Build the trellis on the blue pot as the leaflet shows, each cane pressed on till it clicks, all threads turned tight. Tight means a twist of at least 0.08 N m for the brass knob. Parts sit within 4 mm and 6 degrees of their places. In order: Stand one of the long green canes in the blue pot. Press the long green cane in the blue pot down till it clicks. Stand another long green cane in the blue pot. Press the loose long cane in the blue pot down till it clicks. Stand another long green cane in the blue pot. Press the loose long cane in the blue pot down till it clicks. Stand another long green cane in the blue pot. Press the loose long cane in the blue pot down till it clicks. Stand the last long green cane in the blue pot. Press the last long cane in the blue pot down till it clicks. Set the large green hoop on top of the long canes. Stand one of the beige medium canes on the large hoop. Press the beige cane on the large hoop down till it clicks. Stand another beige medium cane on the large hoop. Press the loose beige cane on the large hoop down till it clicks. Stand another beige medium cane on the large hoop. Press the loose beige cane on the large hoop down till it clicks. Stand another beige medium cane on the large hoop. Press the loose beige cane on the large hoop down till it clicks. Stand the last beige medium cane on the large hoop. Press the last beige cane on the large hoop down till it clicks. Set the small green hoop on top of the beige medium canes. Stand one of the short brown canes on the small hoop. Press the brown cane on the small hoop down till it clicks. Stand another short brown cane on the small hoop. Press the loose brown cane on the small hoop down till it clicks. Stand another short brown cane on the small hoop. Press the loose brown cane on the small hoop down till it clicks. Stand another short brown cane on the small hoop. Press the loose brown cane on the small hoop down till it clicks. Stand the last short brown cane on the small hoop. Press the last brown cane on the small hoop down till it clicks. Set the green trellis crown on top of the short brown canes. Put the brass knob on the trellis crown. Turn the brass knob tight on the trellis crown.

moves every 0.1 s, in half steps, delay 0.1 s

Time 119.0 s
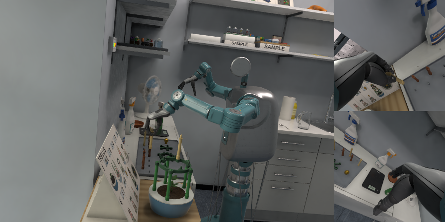C512 R544569749500600500400500508096t515488623i521606624m504606625e598562799 L494600575497600501597502522003t515462625i521442625m504447623e583565542

L522466402500480500500
L521464400499482498500
L521464400499482498500
L522466402502482499500
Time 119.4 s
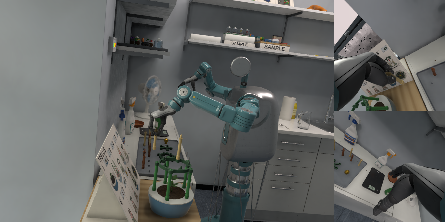C512 R544569749500600500400500508096t515488623i521606624m504606625e598562799 L499593554497600501593502536003t515462625i521442625m504447623e592562538

L522466402502482499500
L522464402500482500500
L522464402498484501500
L522466402500486500500
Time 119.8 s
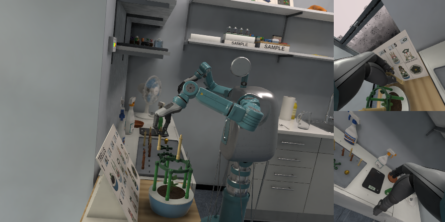C512 R544569749500600500400500508096t515488623i521606624m504606625e598562799 L504586535498600502589501546003t515462625i521442625m504447623e596560537

L522468405500488500500
L518482423500492500500
L511502445499494498500
L507512465
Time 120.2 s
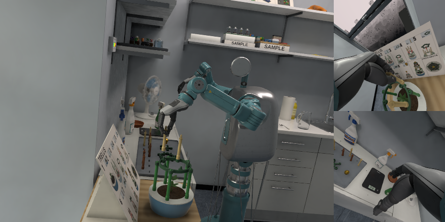C512 R544569749500600500400500508096t515488623i521606624m504606625e598562799 L508580516497600502584501554003t515462625i521442625m504447623e597559536

hold
L500502497498500501500
hold
hold
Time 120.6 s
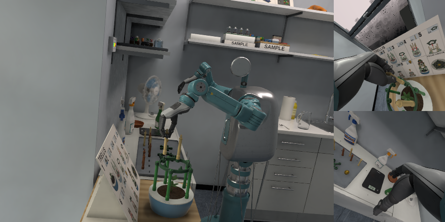C512 R544569749500600500400500508096t515488623i521606624m504606625e598562799 L509582512498600501584501555003t515462625i521442625m504447623e598559536

hold
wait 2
L500500503
hold
hold
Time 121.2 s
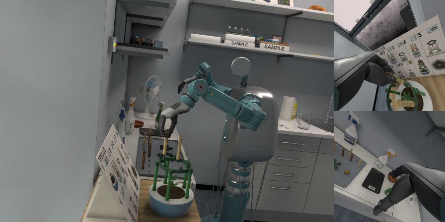C512 R544569749500600500400500508096t515488623i521606624m504606625e598562799 L509582512498600501584501555003t515462625i521442625m504447623e598559536

hold
L503502498503500500500
L505504496504500502500
L503508498502500503500
L502510499
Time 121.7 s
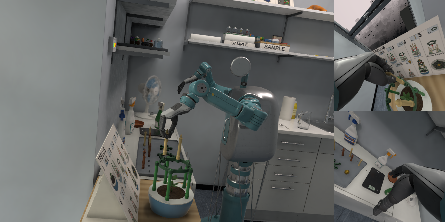C512 R544569749500600500400500508096t515488623i521606624m504606625e598562799 L509583512496600503584501555003t515462625i521442625m504447623e599559536

L500512500
L500516500
L500518500
L500516500
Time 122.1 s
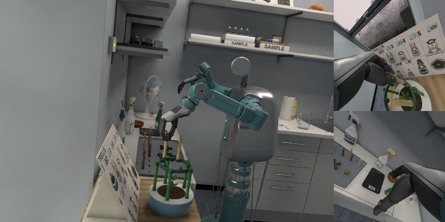C512 R544569749500600500400500508096t515488623i521606624m504606625e598562799 L510585512496600503584502555003t515462625i521442625m504447623e600559536

hold
hold
L500500500
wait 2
Lt499499499i500502499m500503498
L500498500t500499500i500501500m500501500
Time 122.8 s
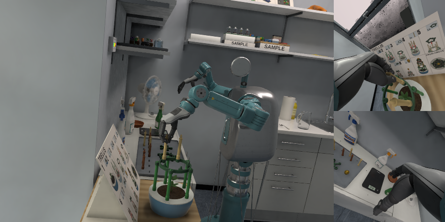C512 R544569749500600500400500508096t515488623i521606624m504606625e598562799 L509587512496600503584502555003t515462625i521442625m504447623e601559536

L500496500t500501500i500499500m500499500
L500496500t500501500i500498500m500498500
Lt500502500i500497500m500497500
L500496500t500502500i500497500m500497500
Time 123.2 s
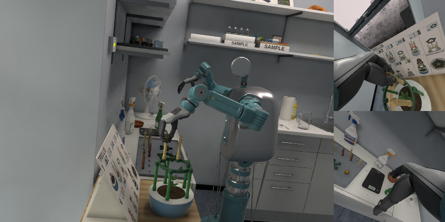C512 R544569749500600500400500508096t515488623i521606624m504606625e598562799 L509587512496600503584502555006t516464625i521441625m504446623e601559536

L500494500t500506499i500495500m500493501
L500494500t500504499i500497500m500494502
L497488500494500499500i501500500
L497482500492500499500i500502500m500498501
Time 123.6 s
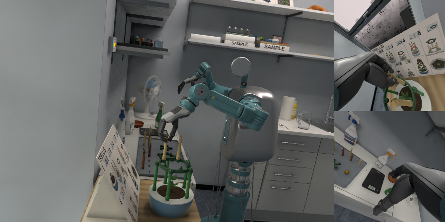C512 R544569749500600500400500508096t515488623i521606624m504606625e598562799 L510586512496600503584502555016t516469625i521436625m504440624e600559536

L498480501493500498500
L498484501
Lm500499500
L500498500
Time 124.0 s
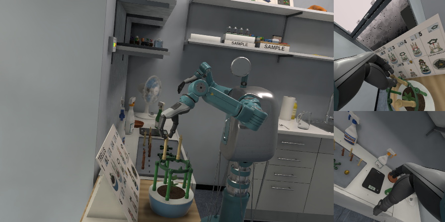C512 R544569749500600500400500508096t515488623i521606624m504606625e598562799 L509582512497600499584503555016t516469624i521438625m504438625e598559536

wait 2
Lt500495500i500505500m500504500
hold
Li500505500m500505500
Lt499496500i500505500m500505500
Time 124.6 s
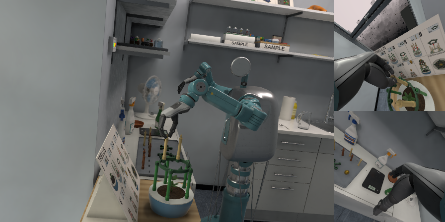C512 R544569749500600500400500508096t515488623i521606624m504606625e598562799 L509582512497600499584503555011t516466624i521441625m504440625e598559536

Lt499496500i500505500m500505500
Lt500496500i500506500m500505500
Lt500496500m500505500
Lt500498499i500502499m500500499
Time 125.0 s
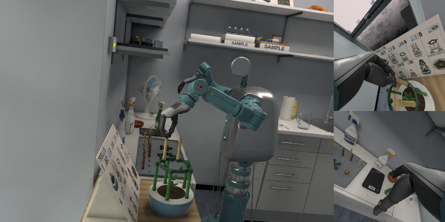C512 R544569749500600500400500508096t515488623i521606624m504606625e598562799 L509582512497600499584503555001t515462625i521447626m504446625e598559536

Lt500496498i500502498m500500499
Lt500494498i500502499m500502499
Li500503500
L500502500
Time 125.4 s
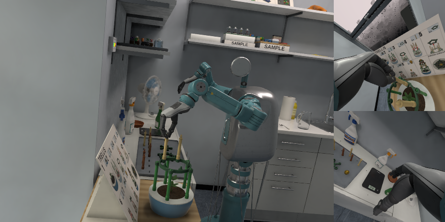C512 R544569749500600500400500508096t515488623i521606624m504606625e598562799 L509582511497600499584503555000t515461624i521448625m504446625e598559536

L500508500
L502516499
L500522497
L500528497i499502499
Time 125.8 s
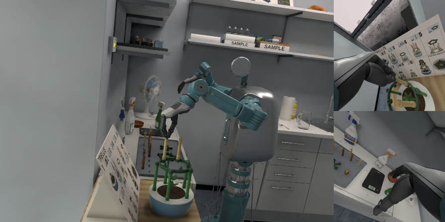C512 R544569749500600500400500508096t515488623i521606624m504606625e598562799 L509582511497600498584504555000t515461624i521450626m504448624e599559536

L499532498
L499536498
L499536496
L499538496
